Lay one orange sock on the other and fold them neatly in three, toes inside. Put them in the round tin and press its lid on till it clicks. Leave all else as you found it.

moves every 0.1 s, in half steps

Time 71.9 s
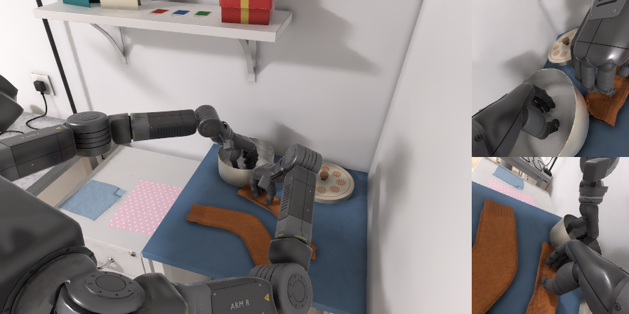C537 R519667423498600503438497579024t515527625i521566626m504566625r488567622l472569609e520641334 L506667457503600500410503457023t515472624i521434626m504434625r487433621l473431609e409612421

R496504504i500494500m500495500
R495504507t500506500i500493500m500495500r500494500l500495500
R495504507t500506500i500493500m500495500r500494500l500495500 Lt500504502
R495502507t500505500i500493500m500495500r500494500l500495500
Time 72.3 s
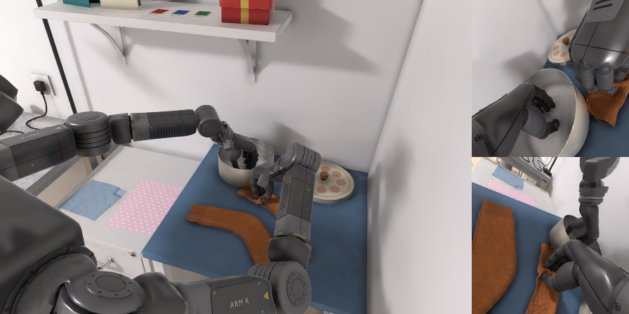C537 R518667425498600503438497579010t515534625i521558626m504560625r488559622l472563609e519640335 L506666457503600500410503457023t515472624i521434626m504434625r487433621l473431609e409612421

R494504505t500506500i500493500m500495500r500494500l500495500
R494504505t500506500i500493499m500495500r500494500l500495500
R494504505t500506500i500492499m500495500r500494500l500495500
R495504507t501507499i500494498m500494499r500494499l500495500
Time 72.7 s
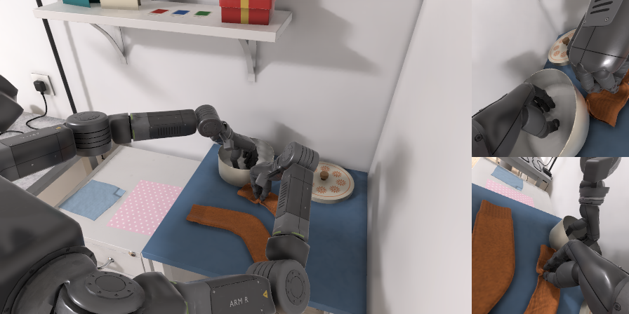C537 R518667426498600503438497579000t514538625i521552626m504554626r488552622l472557609e519640336 L507666457503600501410503457023t515472625i521434626m504434625r487433621l473431609e409612421

R495504507t501509499m500494499r500494499l500495500
Rt501504499i500497499m500494500l500495500
Rm500495500l501495500
Rt502510497i499495498m500499499
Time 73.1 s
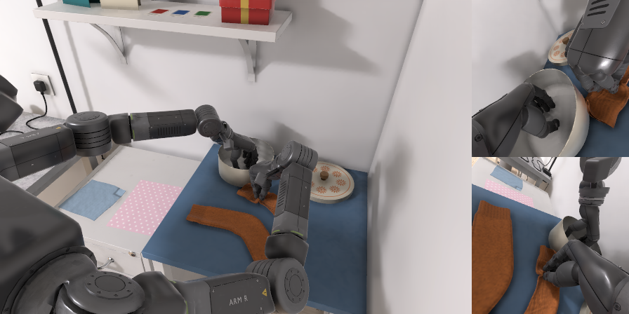C537 R517667426498600503438497579000t514537626i522549625m504549626r488547621l472551609e518640336 L507666457503600501410503457023t515472624i521434626m504434625r487433621l473431609e409612421

Rt502516495i499492497m501498498
Rt503523492i498489496m501497497 Lt499505501
R500500500t505534486i498484493m501493496
R500494498t506540480i497479490m501491495 L496524498
R500492496 L496526498
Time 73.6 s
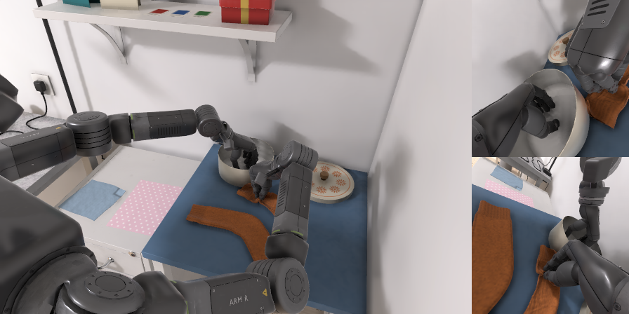C537 R517667426498600503438497579000t513539625i521550625m504551626r488547621l473549609e518640336 L507666457503600500410503457024t515473625i521434626m504434625r487433621l473431609e409612421

R501490492 L494528499
R504494484t506539480
R508496477 Lt500504501
R510500475
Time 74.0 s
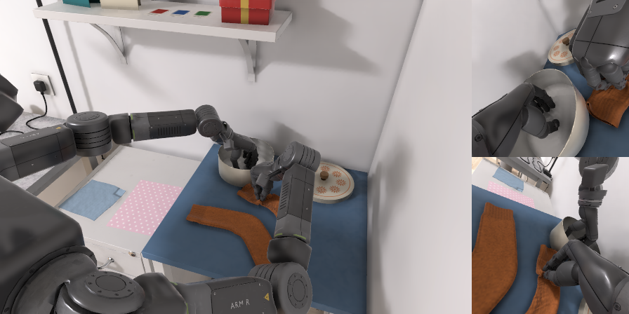C537 R518666423498600503438497579000t513540625i522549625m506551626r488547621l473549609e520641334 L507666457503600500410503457024t515473624i521434626m504434625r487433621l473431609e409612421

R510498477
R508500477
R506500479
R506500481
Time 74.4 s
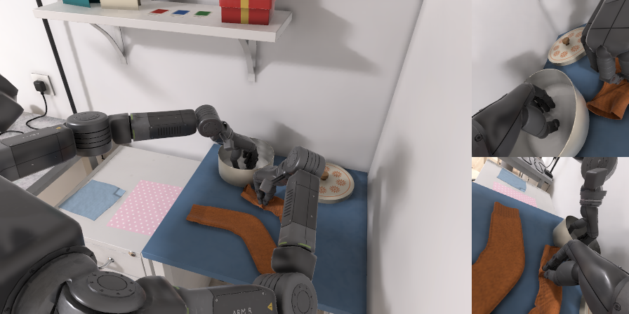C537 R520666418498600503438496579000t513540625i522549625m506552626r488547621l473549609e521642329 L507666457503600500410503457024t515473624i521434626m504434625r487433621l473431609e409612421

R506498481m499489494
R506500483 Lt500505501
R507500485
R505500489
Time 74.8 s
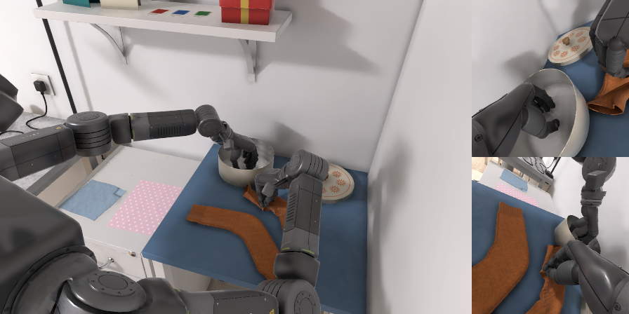C537 R521666415498600503438496579000t512547623i522550626m502550625r488547621l473549609e522642327 L507666457503600500410503457024t515473624i521434626m504434625r487433621l473431609e409612421

Rt507531482
Rt507530483
hold
R502500496 Lt499505501
R505498489
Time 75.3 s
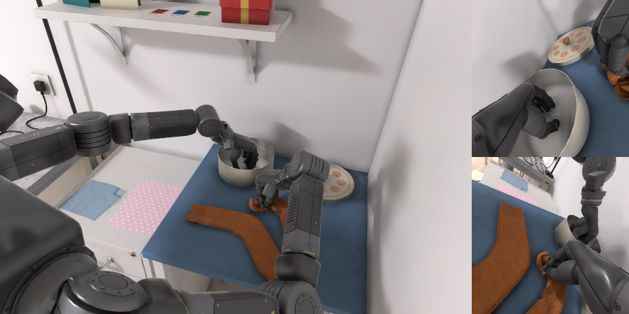C537 R521666415498600503438497579000t511550622i522549625m502551625r488547621l473549609e522643326 L507666457503600500410503457024t515473624i521434626m504434625r487433621l473431609e409612421

R507496487
R507498485
R505500486
R505498486
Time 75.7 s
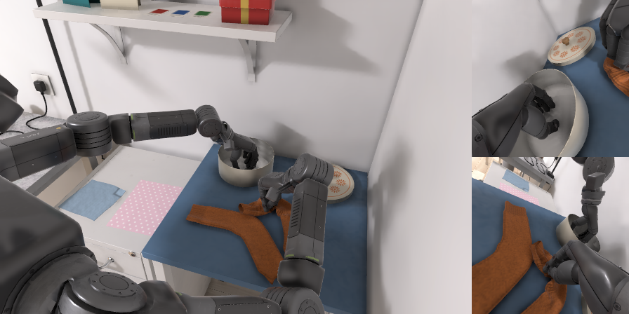C537 R523665411498600503438496579000t511551622i522548625m502552626r488547621l473549609e523643323 L507666456503600500410503457024t514473624i521434626m504434625r487433621l473431609e409612421

R505496487 Lt501505502
R505498489
R503498492
R503498492
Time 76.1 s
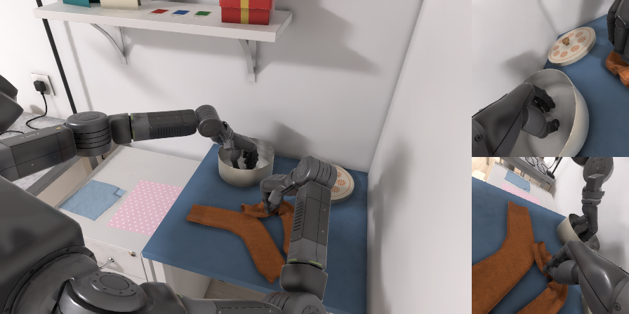C537 R524665409498600503438497579000t511551622i522548625m502552626r488547621l473549609e524643321 L507666456503600501410503457024t515472624i521434626m504434625r487433621l473431609e409612421

R503498492
hold
hold
hold
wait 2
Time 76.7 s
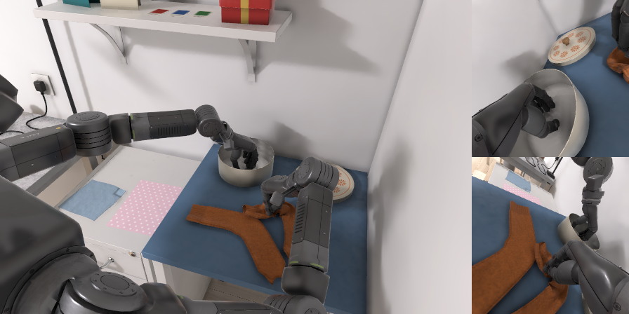C537 R524665408498600503438497579000t511551622i522548625m502552626r488547621l473549609e525643320 L507666457503600501410503457024t515473624i521434626m504434625r487433621l473431609e409612421

hold
hold
hold
hold
hold
hold
Lt501506501
hold
hold
hold
hold
hold
hold
hold
Lt501505501
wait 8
Lt501504502
hold
hold
hold
hold
hold
hold
Lt501505501
hold
hold
hold
hold
hold
Lt501505501
hold
hold
hold
hold
L496488498
L496450498
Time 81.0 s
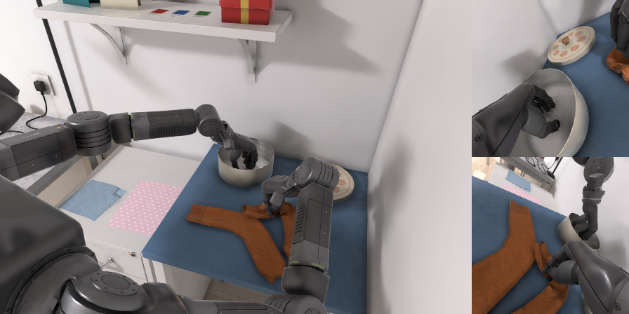C537 R525665408498600502438497579000t512552621i521544623m502552626r488547621l473549609e524643320 L506665456502600500410502457027t516476625i521434626m504434625r487433621l473431609e409612422

L498414500t501503500
L492406497502502498500t499497499
L473418488502510498500t499496499e468460523
R496498498 L452434482502518496500e439470536
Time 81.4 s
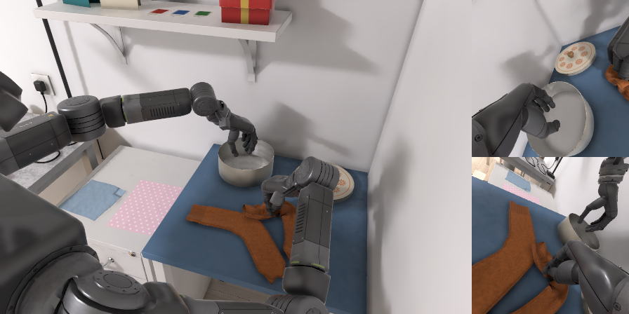C537 R525665408498600503438497579000t512552621i521544623m502552626r488547621l473549609e525643320 L504648455503600502408504461025t515474624i521434626m504434625r487433621l473431609e405604426

R497492506503502512500 L428456479501528494500
R495484513506504522500 L413476472501536494500
R492480517507506528500 L406490465500540496500
R486480521507506528500t507525485 L410496460500540498500
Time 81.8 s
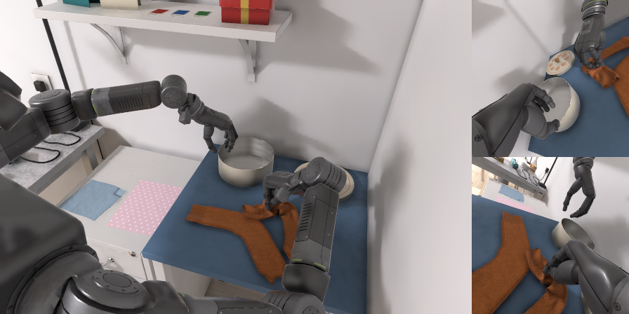C537 R523662411483598507442484580000t512552621i521544623m502552626r488547621l473549609e524644321 L487643450508600501401508485024t515473624i522434626m504434625r487433621l473431609e384604434

R475486528504508522500 L418506455500540500500
R463492534503510516500t503491503i500504501m502498499r500502500 L421514453500540502500
R457496534501510512500i500506502r500504500l500504500 L427522451498540504500e442516503
R455498534501510510500t503494502 L431524450499538506500
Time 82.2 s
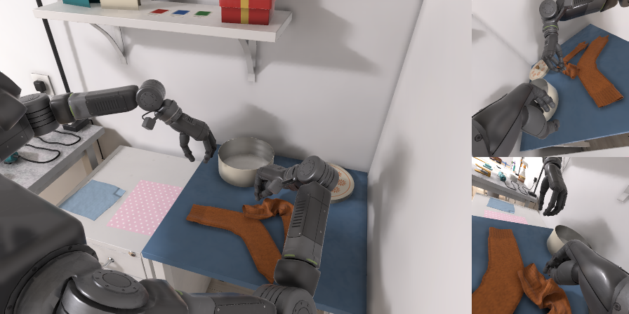C537 R515660418472596510450477583000t512550622i521545624m503553626r488550621l473551609e521646325 L471646440507600500401506513024t515473624i522434626m504434625r487433621l473431609e369607436

R454498528501508506500t506518491i499492496m502491495 L442522455499532508500
R450500521498508502500t504513494i500495498m501492497 L454518464499526506500
R451502517498506498500t503505497i500499500m501494498 L474510480498516504500
R459506512497506492500t501497501i501504502m500497499
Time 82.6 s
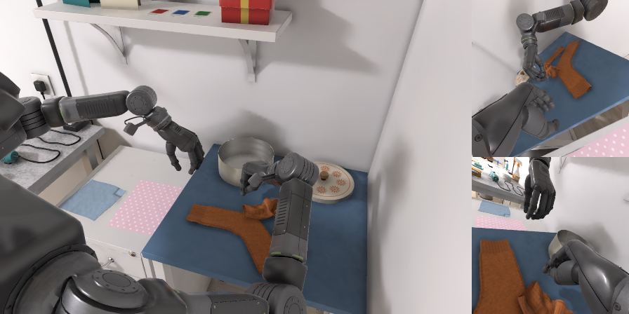C537 R506661423472595510454477586000t512551621i522545624m503553626r488551621l473553609e517648328 L463649434503600499404503528024t515473624i522434626m504434625r487433621l473431609e363610436

R478510504497504484500t500494501i501505502
R496514498494502476500t500494501m500498499 L500498498500500500500
R506518495491500471500i502504502
R506516495491500473500t500496501 L500498498
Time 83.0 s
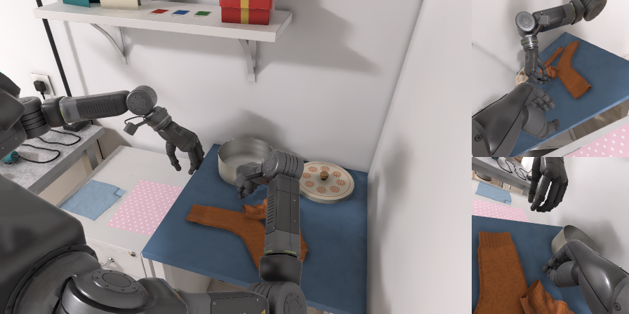C537 R505664423489599506453490587000t512549621i523546624m502552626r488551621l473553609e517648329 L463649434503600499404503528024t515473624i522434626m504434625r487433621l473431609e363610436

R504508496496500482500t500498500i502504501
hold
Rt499497500
Ri502505502m500499500
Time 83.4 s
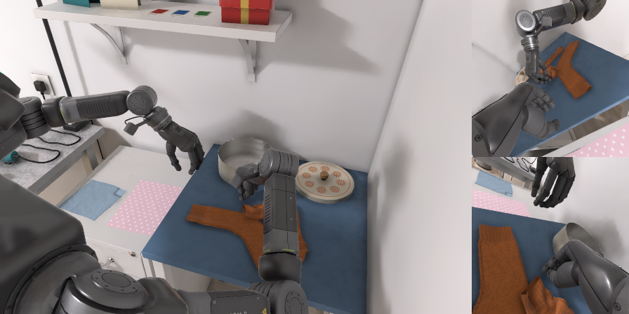C537 R506665422494600505452493588000t512548620i523545624m503552626r488551621l473553609e518647329 L464649434503600499404503528024t515473624i522434626m504434625r487433621l473431609e363610436

hold
hold
Ri502504501 L500498498
R498500496
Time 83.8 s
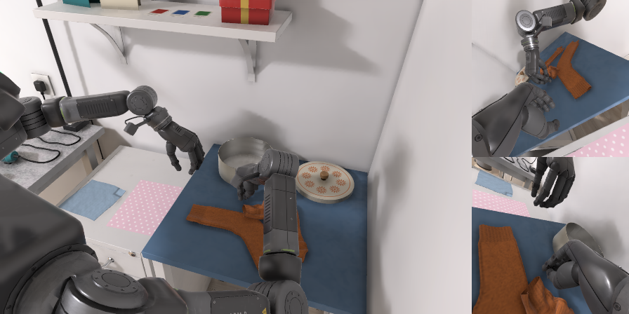C537 R506665422494600505452493588000t512547621i525549625m502552626r488551621l473553609e518647329 L464649434503600499404503528024t515473624i522434626m504434625r487433621l473431609e363610436

hold
L500498498
Ri501503501
hold
R500484496t498498500i501504501m500501500r500501501l500501500 Lt500499500i499501500m500501500r500501500l500501500
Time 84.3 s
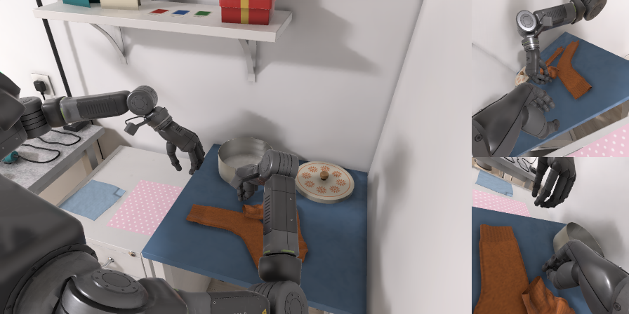C537 R506665422494600505452493588000t512546621i525548625m502551626r488551621l473553609e518647328 L464649434503600499404503528024t515473624i521434626m504434625r487433621l473431609e363610436

R497458494t498491501i501508502m500506500r499506501l499506500
R506440483498504498500t498483502i502513503m500511501r500512500l500509500 Li500501500
R523440468496510496500t499482502i502515502m500511501r500509500l500511500 Lt500499500
R544454450496518496500t501488501i500515501m501509500r500509500l500509500 L511500493500498500500
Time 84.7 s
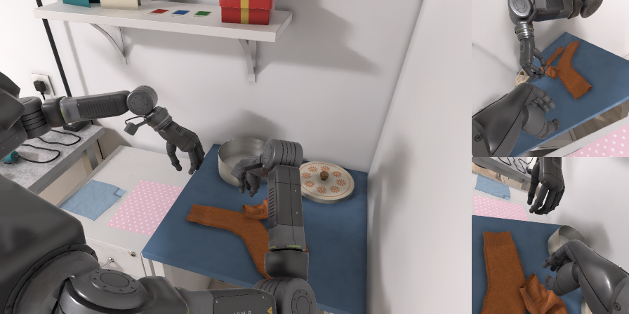C537 R509655417496600503456495590015t510530622i526559628m502562627r488561622l473563609e521644328 L464649434503600499404503528022t515472624i521435626m504435625r487434621l473432609e363610436

R558474436496526496500t502495501i498508499 L537502483500494500500
R566488428495530494500 L561504470500488500500
R565494424495528494500t502500501 L579504465502486500500e570492497
R559496420498524496500i499500500 L587504462502484500500e580490493
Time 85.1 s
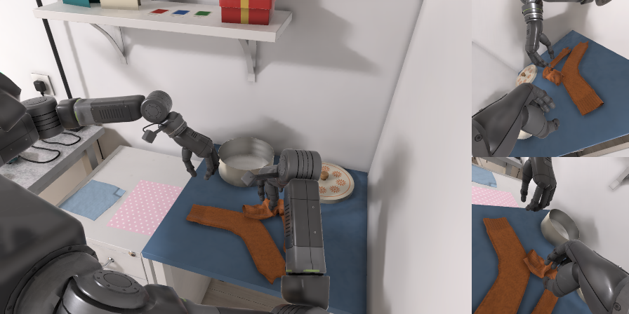C537 R522652403499600501475499597023t513528623i524565627m503566626r487565622l472567609e527642314 L477650428503600499402503520022t515472624i521435626m504435625r487434621l473432609e373609435

R553500419498520498500i498500499 L589506460500484500500e585494486
R547502417500518500500t501501500 L591506459500484498500e587496480
R541508418502514500500 L589506460502484498500
R533508427502512500500t501501501 L585506462502484498500
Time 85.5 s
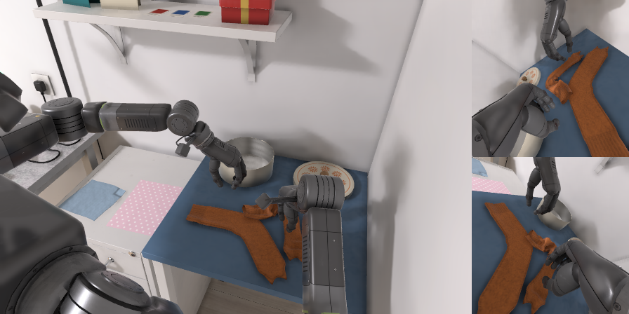C537 R532654386500600502487498599022t514528624i522565626m503566626r487565622l472567609e529642295 L496652420503600500400503509022t515472624i521435626m504435625r487434621l473432609e391608432

R527504441500508500500m501499499 L583504464500484500500
R517502462500506500500t501500501i499500500 L573504469500486500500
R506500483 L558502475502490498500
Rt501500500 L537502483502492498500
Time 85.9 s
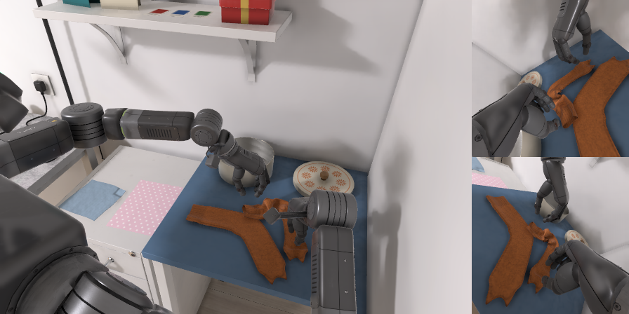C537 R536655379500600503490497600021t514528625i521565626m504565625r487565622l472567609e529640285 L511653414503600500400503500022t515472624i521435626m504435625r487434621l473432609e406608424

R496496500
hold
hold
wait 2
R498500500500502500500t500498500i500502500m500503500r500503500l500503500 L498500498t500502500i500497500m500497500r500497500l500498500
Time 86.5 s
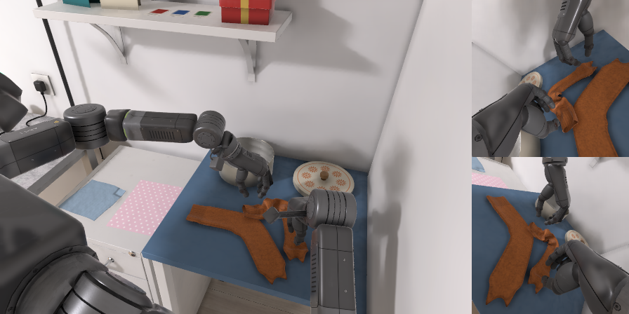C537 R535655379500600503490497600021t515529624i521565626m504565625r487565622l472567609e529640285 L512654414503600500400503498022t515472624i521435626m504435625r487434621l473432609e408608423

R502512500500512500500 L498520498
R506526501500526500500t500498500 L498540496t500502500i500498500r500498500l500498500
R508534501502532500500 L498552496
R508536503502532500500 L498550496
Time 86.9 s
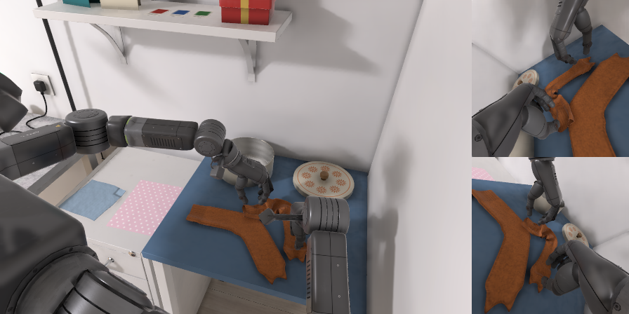C537 R537659379500600503505497600026t515527624i521567626m504567625r487568622l472570609e528643284 L512661413503600500400503498027t515474624i521432626m504432625r487432621l473430609e408612423

R506540501500524500500 L498540496
R504540500500516500500 L496526498
R500528500500508498500 L498514498
R498512500 L498506500
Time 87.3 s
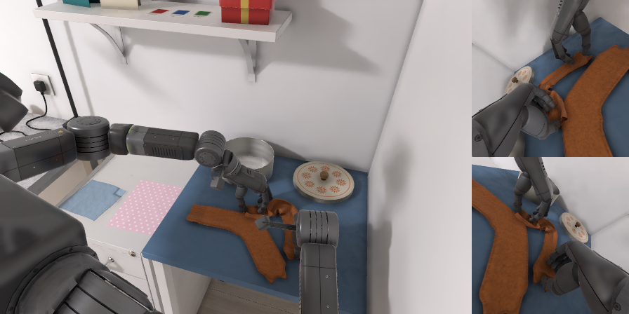C537 R538667380500600503518497598026t515526624i521567626m504567625r487568622l472570609e525646282 L512667413503600500400503498027t515474624i521432626m504432625r487432621l473430609e408616422

R498504500 L498504498
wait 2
R498502500i501501500 Lt500501500
hold
Lm501500500
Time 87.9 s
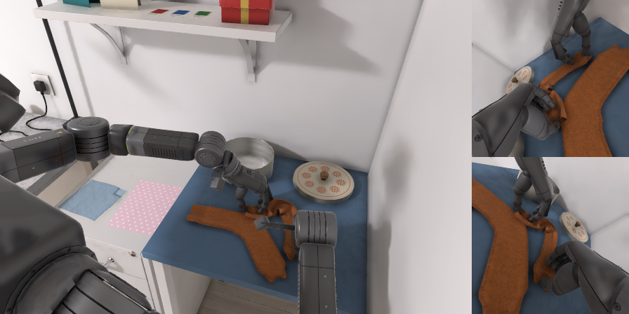C537 R538667380501600503518497598026t515526624i522567625m504567625r487568622l472570609e525646282 L512667413503600500400503498027t515474624i521433626m504432625r487432621l473430609e408616421

Li499500499
L496502500t501500500
Rt500503500i500497500m500498500r500496500l500497500 Lt501498500i500503500m500503500r500503500l500503500
R498502502t500505500i499495500m500495500r500494500l500495500 L498502500t501496500m500505500r500505500l500505500
R498502504i499495500r500494500l500495500 L502502500l500505500
R498500504t500505500i500494500m500495500r500494500l501494500 L504502500t500496500i500505500m500505500r500505500l500505500
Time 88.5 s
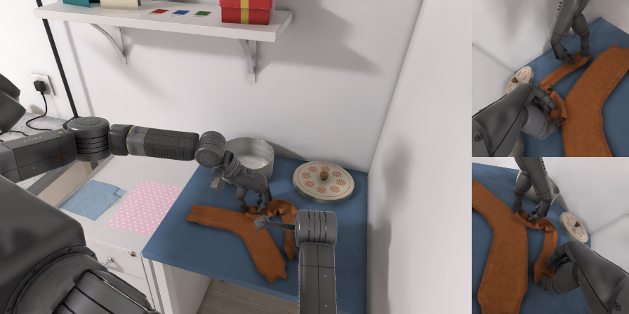C537 R538667380501600503518497598019t515530624i521563626m504564625r487563622l472566609e525646283 L512667413503600500400503498021t515471624i521435625m504436625r487436621l473434609e409616421

R498500504t500504500i500494500m500495500r500494500l501494500 L504502500t500497500m500505500r500505500l500505500
R499500506t500504500i500494500m500495500r500494500l500494500 L504502500t500497500i500504500m500504500r500505500l500505500
R499502506t500505500i500494500m500495500r500494499l500495500 L504502500t500497500i500505500m500505500r500505500l500505500
R499502506t500505500i500494500m500495500r500494499l500495500 L502502500t500496500i500504500m500504500r500505500l500505500
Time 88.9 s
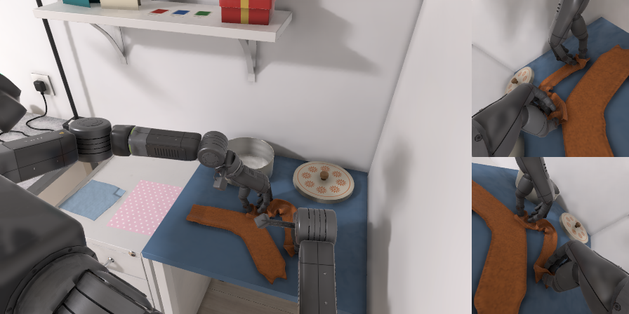C537 R539667382501600503518497598008t515534624i521557626m504558625r487556622l472559609e525646284 L514667413503600500400503499012t515468624i521441625m504442625r487442622l473440609e410616420

R498502504t500505500i500494500m500495500r500494500l500494500 L502502500i500504500m500504500r500505500l500505500
R498502504t500505500i500494499m500495500r500495500l500494500 L504502500t500496500i500505500m500504500r500505500l500505500
R498502504t500506500i500493498m500495500r500495500l500494500 L504502500t500496500m500504500r500505500l500505500
R499502506t500507500m500495500 L504504500t500496500i500504500m500504500r500505500l500506500
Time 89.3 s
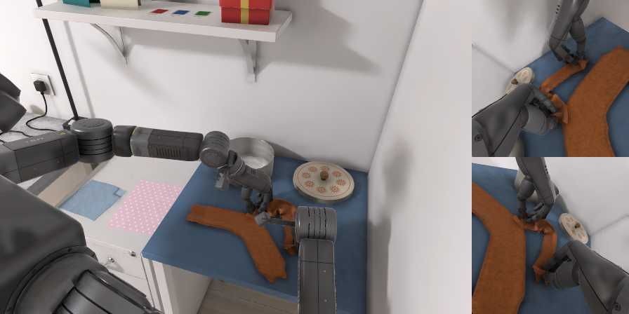C537 R539667383501600503518497598000t515537625i521551626m504552626r487549622l472552610e525647285 L515667413503600500400503498003t515465624i521447625m504447625r487448622l473446609e411616420

R499502506t500502499m500495500l501497500 L502504500t500495500i500505500m500504500r500505500l500505500
Rt501508498i499497499m500498499 Lt500494500m500504500r500504500
Rt501514495i499494498m500497498 Lt500498500i500505499m500505500
Rt502520494i499491497m500497498 L498504500t501492497m500502499
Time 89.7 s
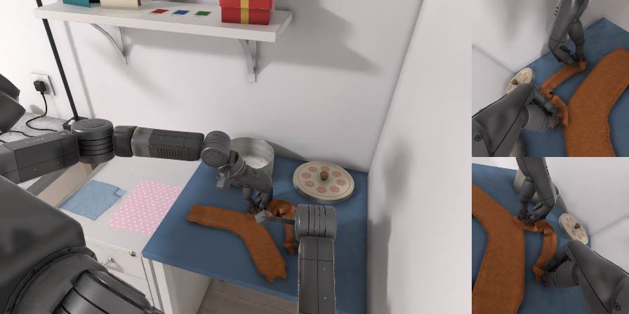C537 R539667383501600503518497598000t514537626i521551626m504550626r487547621l473549610e525647286 L515667413503600500400503498000t515464626i521449626m504450626r487453622l473451610e412616419

Rt502520493m500496497 Lt501485495i499508497m500504498
Lt502480493i499509496m500504497
hold
R498496500 L496498500
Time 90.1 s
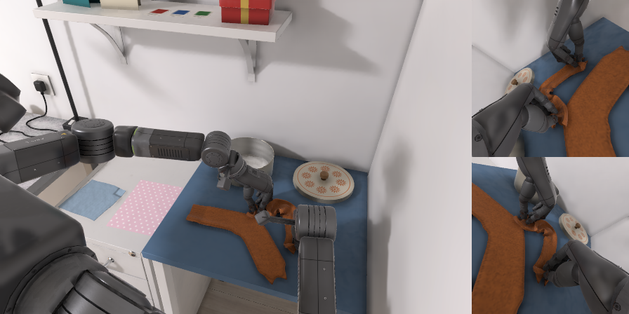C537 R539667383501600503518497598000t514539625i522551626m504551625r487547621l473549610e525647286 L516667413503600500400503498000t515463625i522450626m504451625r487453622l473451609e412616419

R499474506500498500500m501495498 L493476507500502500500
R497452510500494500500 L485452513498504498500
R491444511500482500500 L476444520499510494500
R485454509500470500500 L464454521499516492500
